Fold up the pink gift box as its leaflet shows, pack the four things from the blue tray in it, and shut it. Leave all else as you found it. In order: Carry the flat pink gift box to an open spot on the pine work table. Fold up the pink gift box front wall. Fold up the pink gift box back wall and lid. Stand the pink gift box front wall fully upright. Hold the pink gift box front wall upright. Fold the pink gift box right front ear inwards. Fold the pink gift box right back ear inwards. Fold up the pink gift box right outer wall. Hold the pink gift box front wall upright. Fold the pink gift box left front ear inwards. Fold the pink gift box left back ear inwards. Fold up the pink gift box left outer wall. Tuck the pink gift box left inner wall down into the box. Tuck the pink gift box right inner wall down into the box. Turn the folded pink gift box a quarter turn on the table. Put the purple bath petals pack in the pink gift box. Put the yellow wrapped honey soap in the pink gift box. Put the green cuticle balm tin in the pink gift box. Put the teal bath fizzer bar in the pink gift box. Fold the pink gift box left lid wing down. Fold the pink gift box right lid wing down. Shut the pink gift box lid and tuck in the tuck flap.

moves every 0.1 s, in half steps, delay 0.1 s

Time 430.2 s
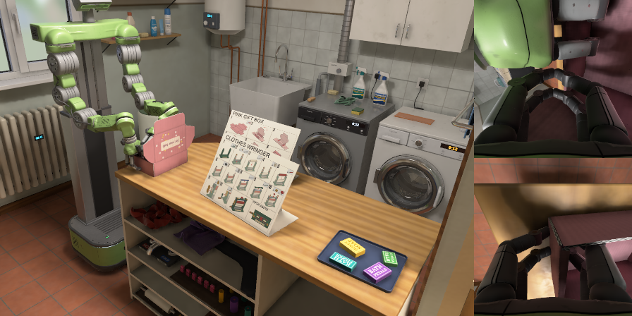C525 R383721673517598509560483578003t518491641i518510642m482510642r482491641e309672710 L396699663464570438553570548000t518507643i518497643m482496642r482506642e373662765

Lt500496498i500508496m500507497r500493497
Lt500503501i500498502m500498502r500502502
Lt500504501i500496502m500497502r500503502
hold
Lt500496499i500505498m500504498r500495498
Lt500483492i500523486m500522486r500477487
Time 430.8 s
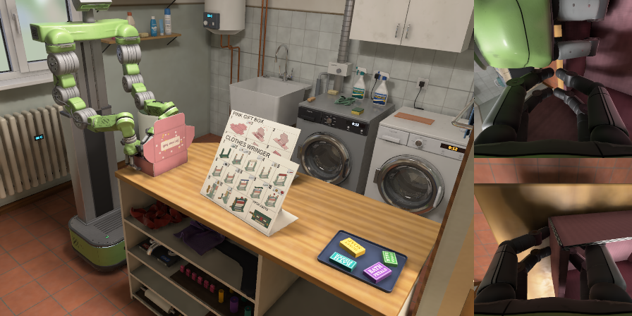C525 R383721673517598509560483578003t518490641i518510642m482510642r482491641e309672710 L396699663464570438553570548000t518510644i518495645m482493644r482508644e373662765

Lt500473484i500536472m500535473r500465473
Lt500478487i500530477m500530478r500471478
Lt500485492i500522486m500521487r500480487
Lt500492496i500513493m500512494r500489494
Lt500499499i500504498m500503499r500498499
Lt500504501i500497501m500497502r500503502
Li500497502m500497502
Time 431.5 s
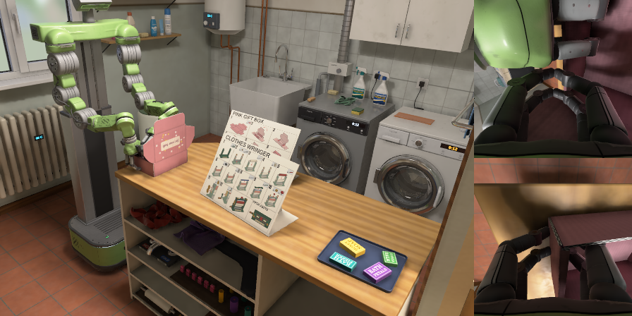C525 R383721673517598509560483578003t518491641i518510642m482510642r482491641e309672710 L396699663464570438553570548000t518508643i518496644m482495643r482507643e373662765

Li500498501
Lt500492497i500511495m500511495r500489495
Lt500480489i500528481m500528482r500472483
Lt500474484i500534473m500535473r500465474
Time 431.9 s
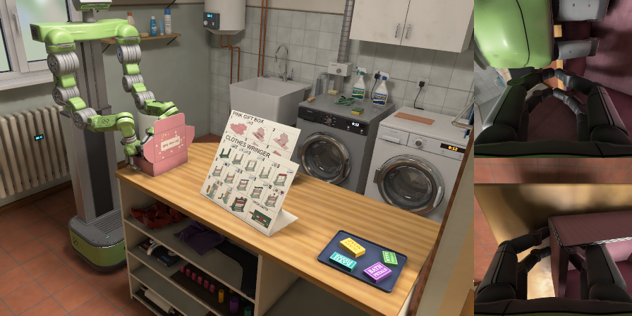C525 R383721673517598509560483578003t518490641i518510642m482510642r482491641e309672710 L396699663464570438553570548000t518508643i518496644m482495643r482506643e373662765

Lt500482490i500526482m500526482r500474483
Lt500490494i500517490m500517490r500483490
Lt500497498i500507496m500508496r500493497
Lt500504501i500497501m500498501r500503501
Li500496502m500497502r500503502
Lt500503501m500498501
Lt500495498i500507497m500506496r500494497
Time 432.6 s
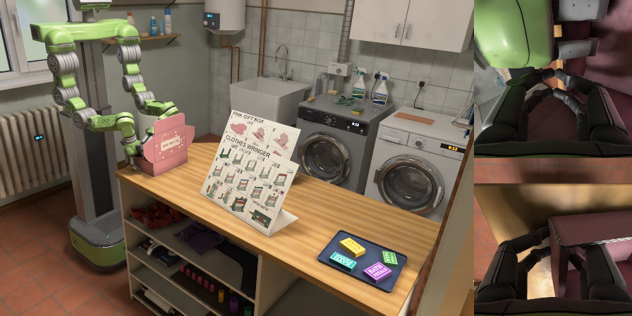C525 R383721673517598509560483578003t518490641i518510642m482510642r482491641e309672710 L396699663464570438553570548000t518510644i518494644m482493644r482508644e373662765

Lt500482491i500525485m500524485r500476485
Lt500472483i500537471m500536472r500464472
Lt500479488i500530479m500529480r500471480
Lt500486493i500522487m500520488r500480488
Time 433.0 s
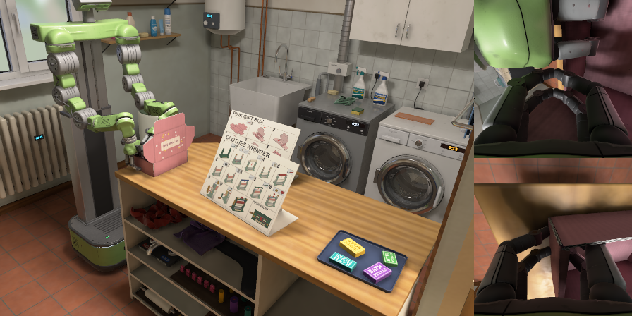C525 R383721673517598509560483578003t518490641i518510642m482510642r482491641e309672710 L396699663464570438553570548000t518506643i518497643m482496642r482506642e373662765

Lt500493496i500513493m500510494r500489494
Lt500500499i500503499m500501500r500498500
Lt500504501i500497501m500496502r500503502
Lm500497502
Li500498501
Lt500491497i500513494m500513494r500487494
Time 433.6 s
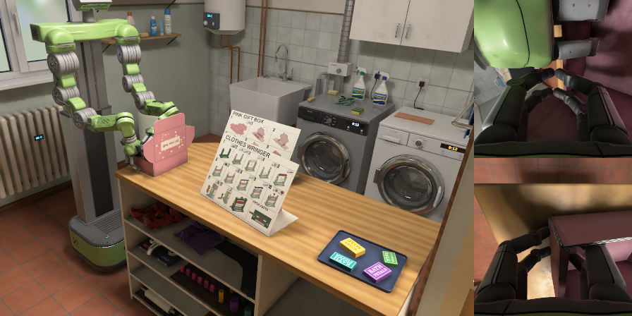C525 R383721673517598509560483578003t518491641i518510642m482510642r482491641e309672710 L396699663464570438553570548001t518510644i518494645m482492644r482509644e373662765

Lt500479489i500529481m500530481r500470481
Lt500473482i500537470m500537470r500463471
Lt500479486i500530477m500530478r500470478
Lt500486492i500522486m500522486r500478486
Lt500493496i500513493m500513493r500487493
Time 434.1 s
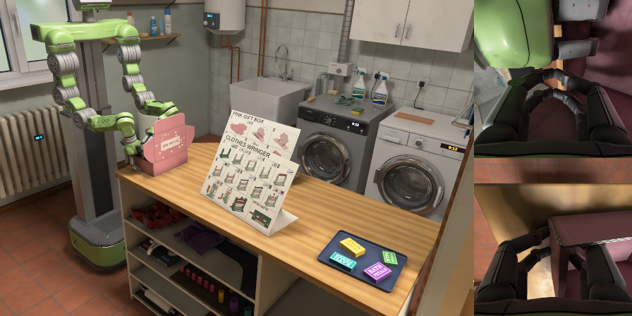C525 R383721673517598509560483578003t518490641i518510642m482510642r482491641e309672710 L396699663464570438553570548000t518507643i518497644m482496643r482506643e373662765

Lt500500499i500503499m500503499r500497499
Lt500505502i500496502m500497502r500503502
hold
Lt500502501
Lt500489495i500514492m500515492r500485492
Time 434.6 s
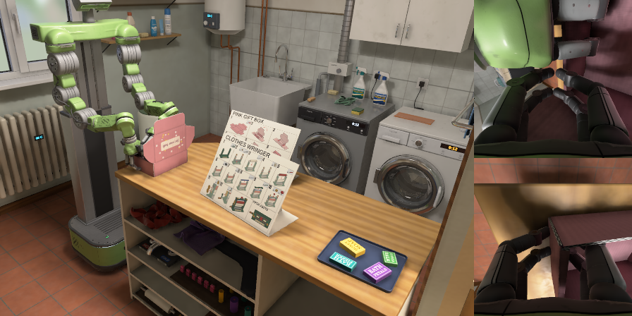C525 R383721673517598509560483578003t518491641i518510642m482510642r482491641e309672710 L396699663464570438553570548002t518511644i518494645m482493644r482508645e373662765

Lt500477487i500531478m500531479r500469479
Lt500473482i500536470m500537470r500463470
Lt500479487i500529478m500530478r500470478
Lt500487492i500521486m500521486r500478486
Lt500493496i500512493m500513493r500487493
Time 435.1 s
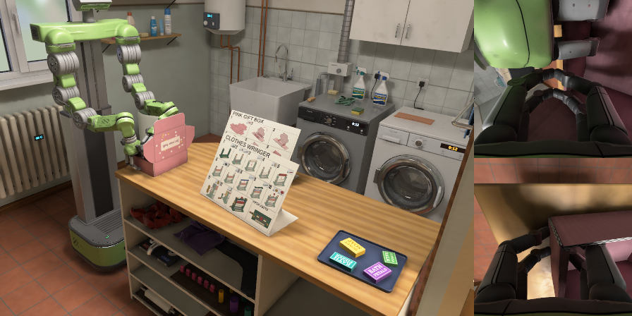C525 R383721673517598509560483578003t518490641i518510642m482510642r482491641e309672710 L396699663464570438553570548000t518508642i518497643m482495643r482506643e373662765

Lt500500499i500503500m500503499r500497499
Rt500517490i500476487r500528482 Lt500505502i500495503m500497502r500503502
hold
Lt500502501i500497501
Lt500487494i500518490m500518490r500482490
Lt500475486i500534476m500533477r500467477
